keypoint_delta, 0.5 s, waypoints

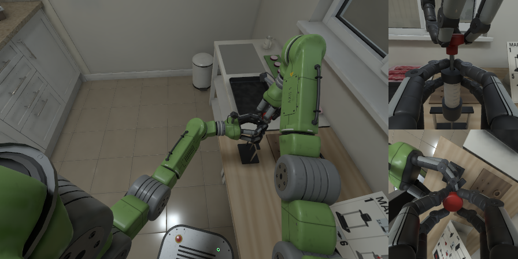R 270 506 409, 0 100 1, 84 0 55, 12, tips 19 -14 145, 18 14 145, -18 13 145, -18 -14 145. L 265 569 406, 100 0 6, 6 0 -100, 2, tips 19 7 146, 18 -12 146, -18 -22 146, -18 20 146. Base. Camera 812, 0 82 57, 100 0 0

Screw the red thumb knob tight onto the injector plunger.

R500503501531499466468499530t499491501i500509501m500510502r500491502 L500500500500501505501501496t500488494i501515494m501519493r500486495 B500500500
